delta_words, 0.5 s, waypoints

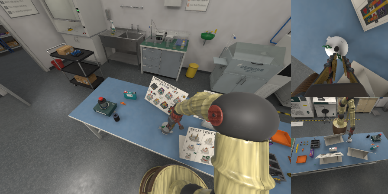R 220 801 360, 1 100 0, 92 -1 39, 19. Base. Camera 922, 0 75 66, 100 0 0

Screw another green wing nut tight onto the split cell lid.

R right 1 down 13 ccw 10 close 19 B500500500
